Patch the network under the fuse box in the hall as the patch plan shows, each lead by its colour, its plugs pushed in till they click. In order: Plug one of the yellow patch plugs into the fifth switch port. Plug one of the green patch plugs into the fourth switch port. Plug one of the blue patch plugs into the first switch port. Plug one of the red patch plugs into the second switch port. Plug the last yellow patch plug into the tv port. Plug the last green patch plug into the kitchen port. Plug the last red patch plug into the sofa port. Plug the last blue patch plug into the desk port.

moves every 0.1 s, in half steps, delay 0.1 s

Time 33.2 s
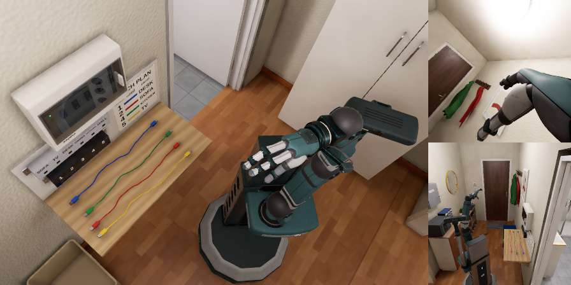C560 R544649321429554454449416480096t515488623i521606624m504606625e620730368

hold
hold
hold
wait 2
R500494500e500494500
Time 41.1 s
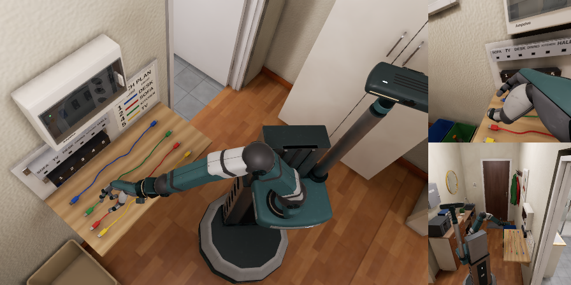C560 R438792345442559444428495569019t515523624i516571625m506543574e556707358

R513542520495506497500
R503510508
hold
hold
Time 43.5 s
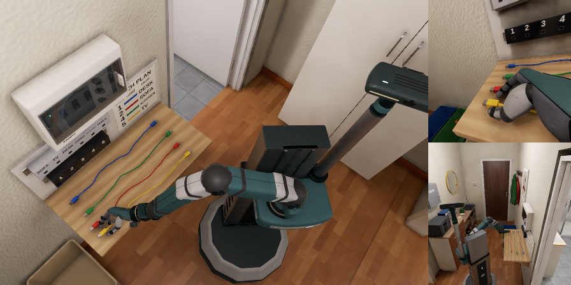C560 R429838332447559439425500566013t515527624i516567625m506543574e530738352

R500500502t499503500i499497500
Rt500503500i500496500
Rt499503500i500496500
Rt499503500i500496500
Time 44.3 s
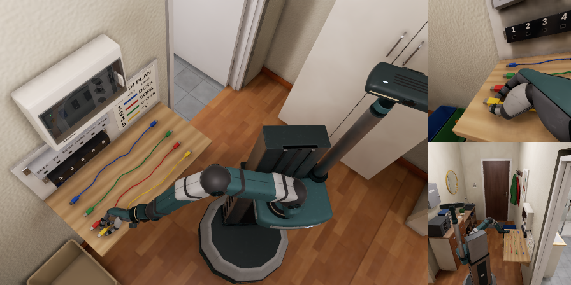C560 R428838332447559439425500566005t516532625i515561626m506543575e530738352

Rt500510497i501491497m500500497
Rt500506498i501495498m500500497
R500494500t500506498m500500497
R500464500t500510497i501491497m500500497
R500432502t500511497i501490497m500500497
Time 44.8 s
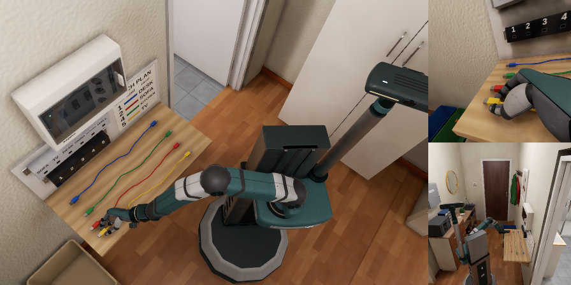C560 R428838332447559439425500566004t516533624i516560625m506544571e530738352

R501418508i502490497m500500497
R502420516502502498500t501511497m500500497
R505430532504504497500i502489497m500500497
R505440548504506497500
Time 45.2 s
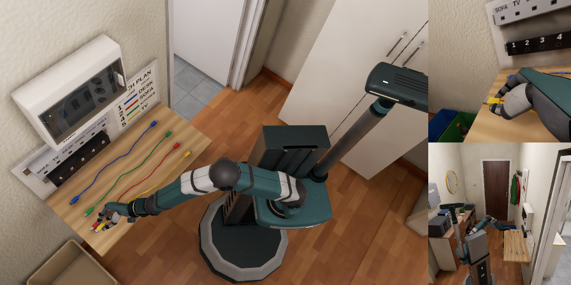C560 R429822334446559440425500567003t515534624i516560625m506544567e537727353

R507450562503508495500i501489496m500500497
R507460566505508495500
R504476542
Rm500501499
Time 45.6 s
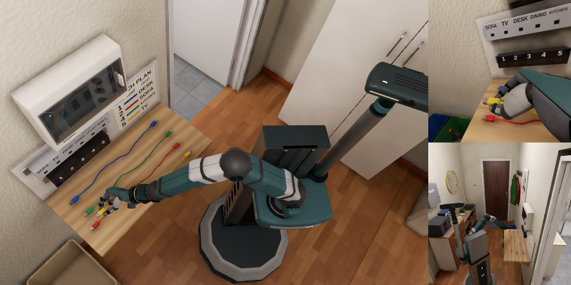C560 R430811347445562445429500571003t515534624i516559625m506544564e543718358

hold
hold
hold
hold
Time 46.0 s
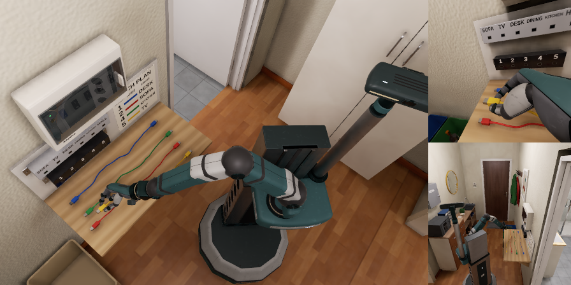C560 R430810349445563445430500571004t515534624i516559625m506545563e544718359

hold
B499500496
B498500483
B496500468
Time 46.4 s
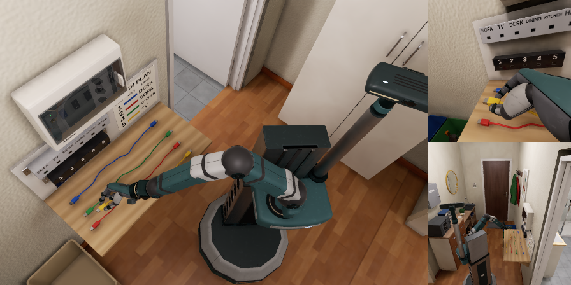C560 R430810350444563446430500572004t515534624i516559625m506545563e544718359

R500500502 B495500462
R500500502 B495500468
B498500484
R502500498 B503500495
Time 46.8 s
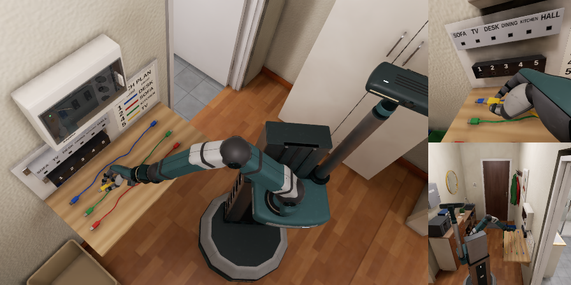C560 R428810370439563452438500578004t515534624i516559625m506545563e543718367

R502500498500500500500 B508500495
B513500490
B518500485
B523500480
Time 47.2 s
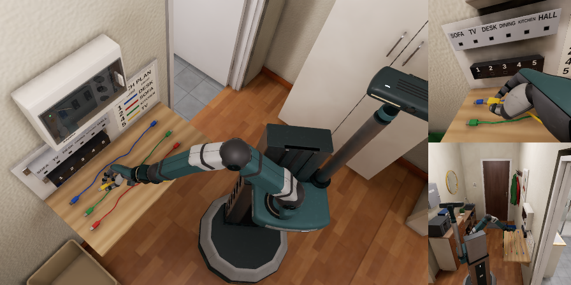C560 R428810370438563453439500580004t515534624i516559625m506545563e542718365

B529499475
B534499470
R498500500t502511497 B539499467
B543499464
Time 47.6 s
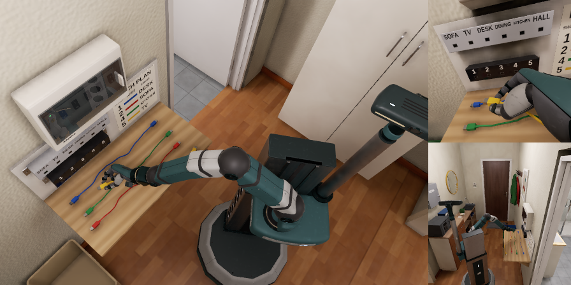C560 R428810370434563458446500584004t515534624i516559625m506545563e541718358

R500500502 B547498459
B551498455
B555498453
B558497451
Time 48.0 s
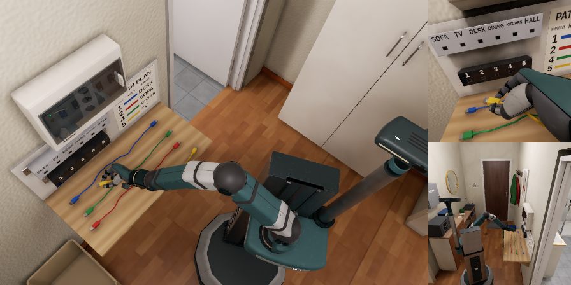C560 R427810372430563467458500591004t516533624i516559625m506545563e538718345

B561497447
B565497446
B567496444
R500500500 B568496441
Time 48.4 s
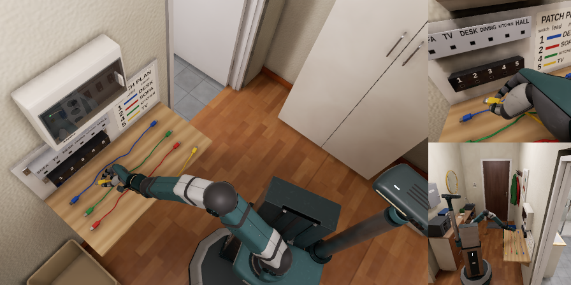C560 R426810374425563479473500596004t516533624i516559625m506545563e531718329

B570496441
B572496440
B572496438
B573495438
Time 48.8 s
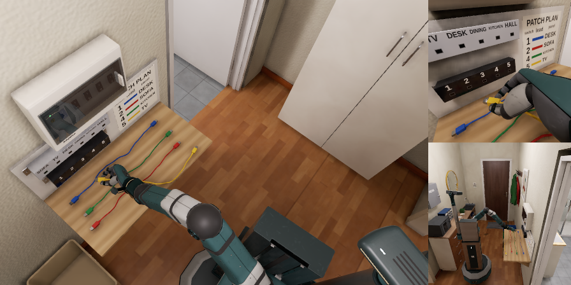C560 R425810376423563494492500600004t516533624i516559625m506545563e520718313

B573495438
B573496440
B572496441
B570496440
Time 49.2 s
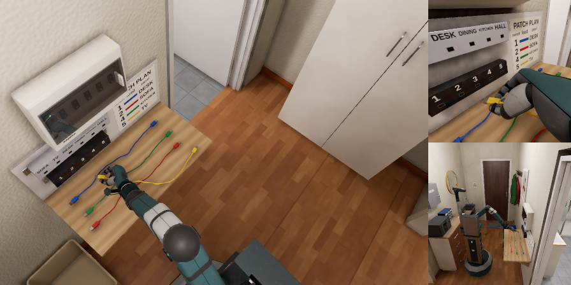C560 R425810378423563507509500600004t516533624i516559625m506545563e506718298

B569495440
B567496443
B565496447
Ri501490497 B562496448
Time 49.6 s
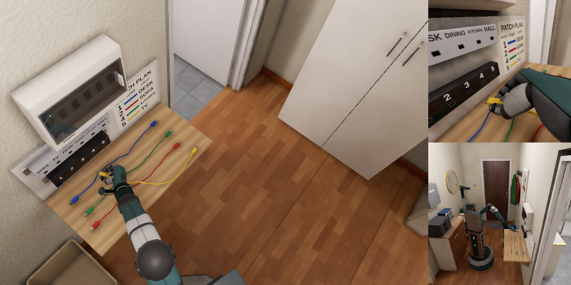C560 R425810380426563523529500596004t516533624i516559625m506545563e490718287

B559496450
B555497455
B552497458
B548497460
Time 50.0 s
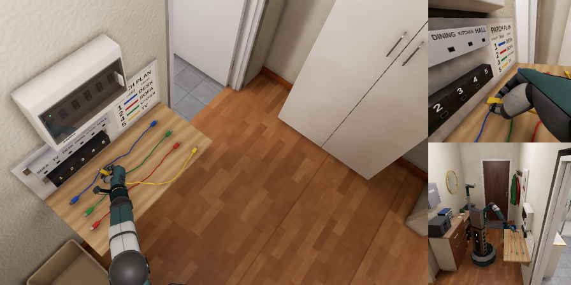C560 R426810383430563534544500590004t516534624i516560625m506545563e475718279

R500500500 B544498465
B540498470
B535498473
B529499478
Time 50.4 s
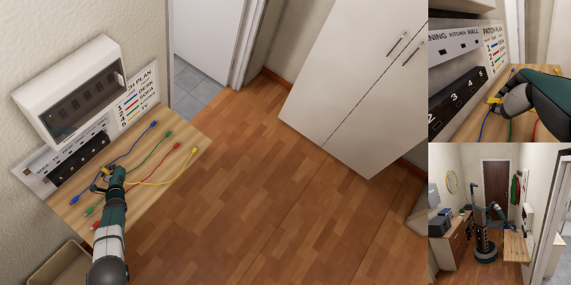C560 R427810384435563542554500584004t516534624i516560625m506545563e463718276

B524499484
R500500500 B520499487
B515499491
B509499495
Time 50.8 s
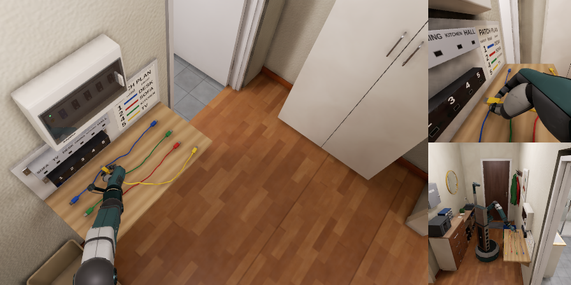C560 R426810385437563546559500581004t516534624i516560625m506545563e455718274

hold
hold
hold
hold
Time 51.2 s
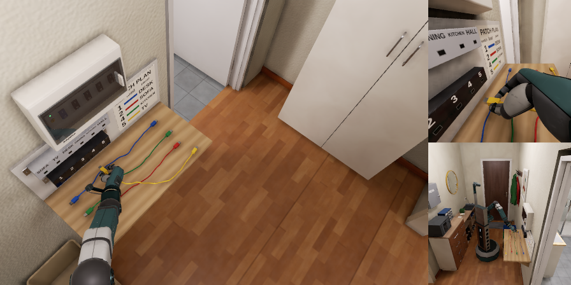C560 R425810384437563546559500581004t516534624i516560625m506545563e453718274

hold
hold
hold
hold
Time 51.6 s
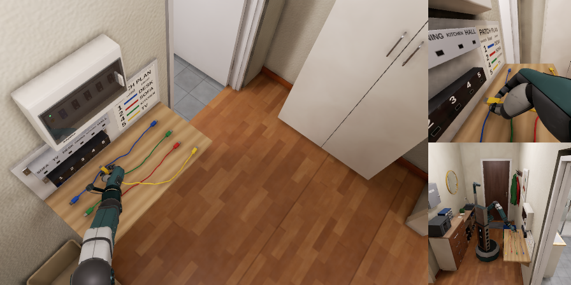C560 R426810385437563546559500581004t516534624i516560625m506545563e454718274

hold
B500500500
hold
R502502516
R509506547502502500500
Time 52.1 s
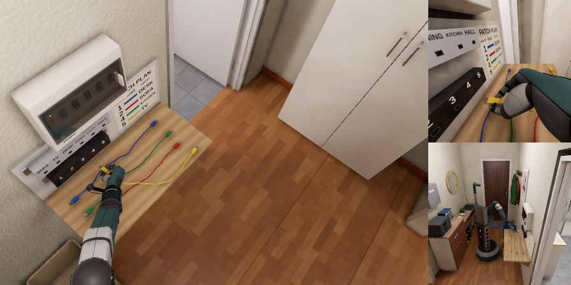C560 R426810385437563546559500581004t516534624i516560625m506545563e454718274

R514510571504504499500
R514510573504504499500t500512496i502488496
R511506563t501514495i503485494
R508504555504502499500t501517494i503483493
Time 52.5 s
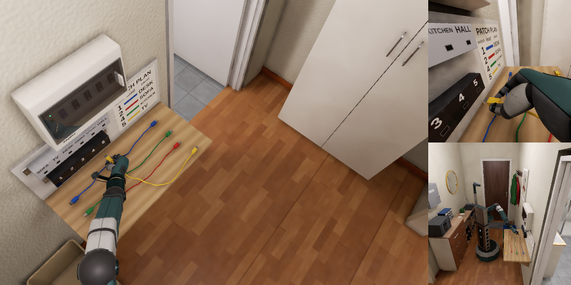C560 R428812398439562548561498579004t516534624i516560625m506545563e454726281

R503504546t502519493i504480492
R491504536502500500500t502522491i504479491
R487500522502498500500t502521492m500500499
R493500509t502513496i497486495
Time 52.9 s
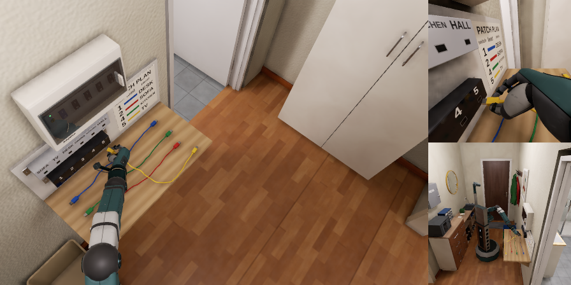C560 R427813409439562549561497579001t515535623i525558625m506545563e454734286

Rt505508498i491490496
Rt504509498i492491497
Ri498488496
R500498500
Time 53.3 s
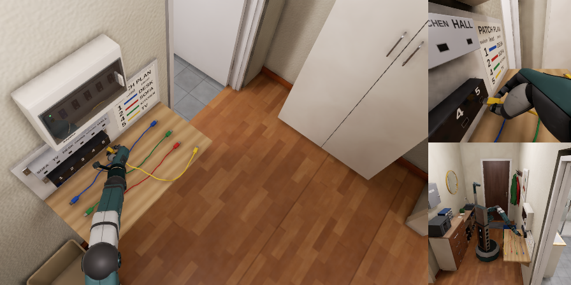C560 R427813409439562549561496579004t515534624i516560625m507545562e453735287

hold
hold
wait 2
R500500500491504505500
R502502500484508512500
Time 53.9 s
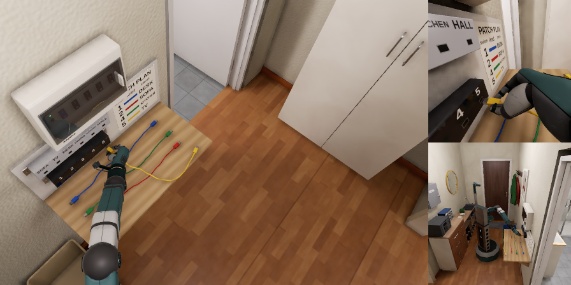C560 R427813409439562549561498579004t515533624i516559625m507545562e453735287

R502502502482510515500
R502500502482512515500
R502500500482512515500
R502500500484512512500
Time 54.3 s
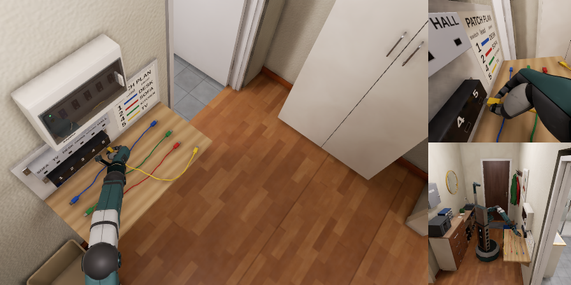C560 R427813409435561546567515573004t515534624i516559625m507545562e453735287

R500500500489506508500
R500500502
hold
R502500500500500500500
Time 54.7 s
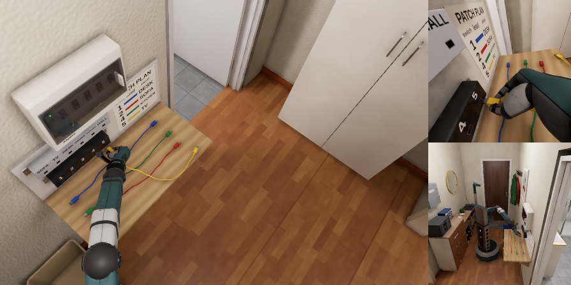C560 R427813409434561545569523569004t515534624i516559625m507545562e453735287

hold
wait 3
R500498500509494493500
R500498498518488485500
R498496498522486483500
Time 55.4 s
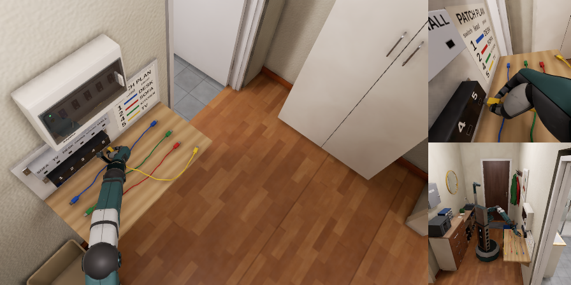C560 R427813410435561545568522570004t515534624i516559625m507545562e453735287

R498498498520488483500
R498498500513492490500
R500500500
hold
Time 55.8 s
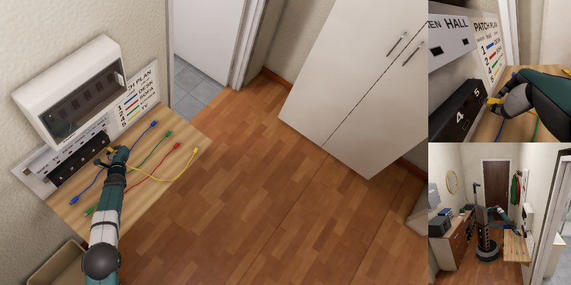C560 R427813409438562548562502578004t515534624i516559625m507545562e453735287

hold
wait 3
R496500503
R494500503502500502500
R494500503
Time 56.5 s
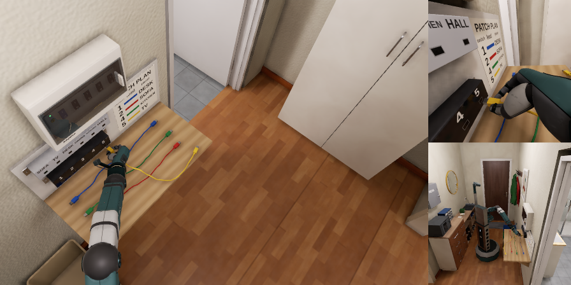C560 R427813410438562548562502578004t515534624i516559625m507545562e453735287

R495498505
R495498505
R494500503
R494500503
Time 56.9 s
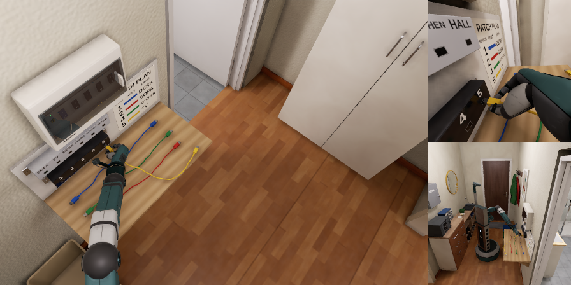C560 R425812411437561548562502578004t515534624i516559625m507545562e453736287

R496500503500500500500
R494500503
R494500503
R492500503500498498500t503513496
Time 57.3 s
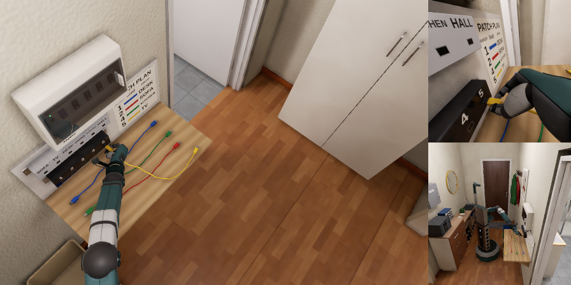C560 R425813411437561548562502578004t514534624i516559625m507545562e452736288

R492500503t504516494i503485494
Rt504518493i503482493
Rt504520492i504480491
Rt504523491i504477490
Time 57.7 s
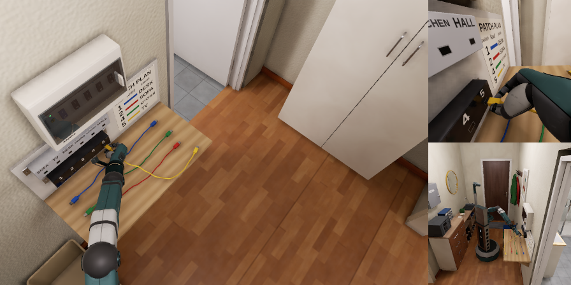C560 R424812412437561548561502579003t514535624i516560625m507545562e452737288

Rt504525490i504475489
hold
Ri501474488
Rt504525489i502473487
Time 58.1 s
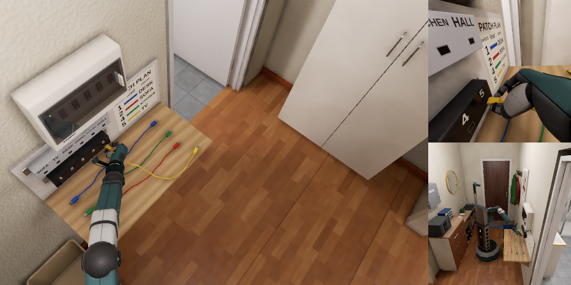C560 R424813412437562548562502579002t515536624i518560625m507545562e452737288

R492500503t504526489i503472487
R488500504
R486500504t505526489
R484498504
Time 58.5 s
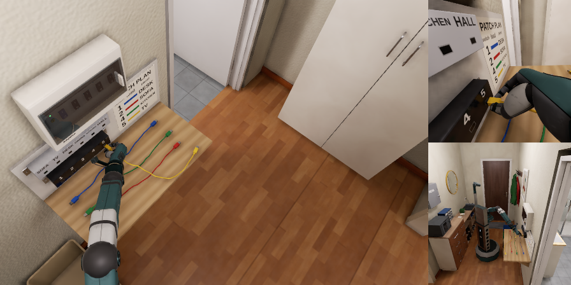C560 R424813412437562547561502579002t514535624i516560625m507545562e452737288

R483500507500498500500
R481500509
R479502509502498500500
R475502510
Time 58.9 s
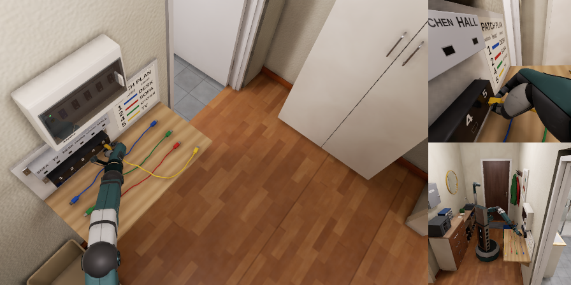C560 R423812412437562547561502579002t514536623i516560625m507545562e452738288

R479500507500498500500t504526488
R479502509
hold
hold
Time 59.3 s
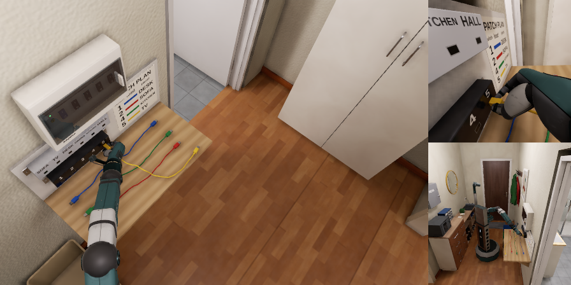C560 R421812413436562547560502580002t512536623i516560625m507545562e451739289

hold
R490502503
R500502500502500500500
R502502500
R502502500500500500500
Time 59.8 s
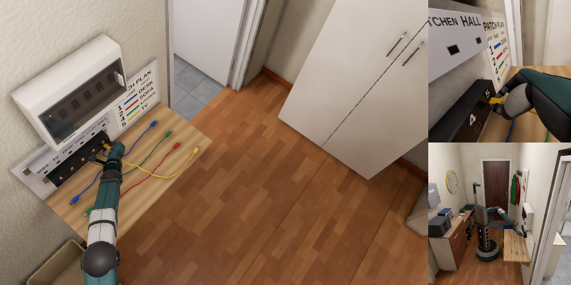C560 R421812413437561547561502580002t512536623i516560625m507545562e451738289

hold
R502500500500500500500
Rt504520493i504478491
Rt502513496i502485495
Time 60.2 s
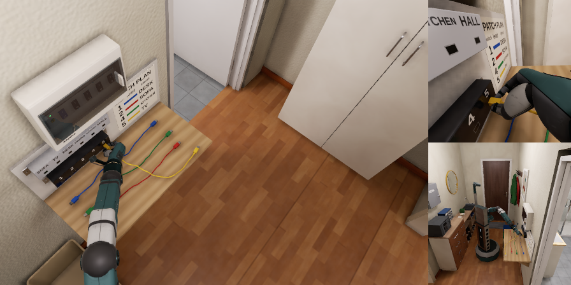C560 R422812413437561547561502579002t513536623i516560625m507545562e451738288

Rt501514496i499484494
Rt501519493i497482492
R498500498t502516495i501485495
R498502498t502505499i501495499
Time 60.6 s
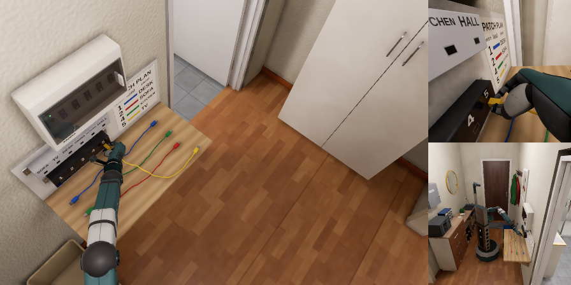C560 R422812413437561547561502579003t513534624i517559625m507545562e452738289

R498500500t501498500i501501500
Rt501496500i502503500
Rt501495500i502504500
R498500500t502489500i500511500m500499505
